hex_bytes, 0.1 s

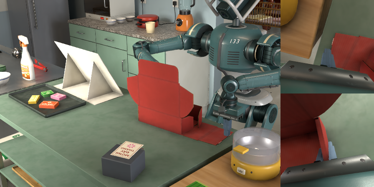R 10 754 1725, -28 90 -32, -75 0 66, 10. L 330 736 1454, 0 100 0, -74 0 67, 0. Base. Camera 777, -1 36 93, 100 3 0

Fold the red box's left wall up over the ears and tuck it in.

800800800800800800EB7800800800800800800FFF800800800
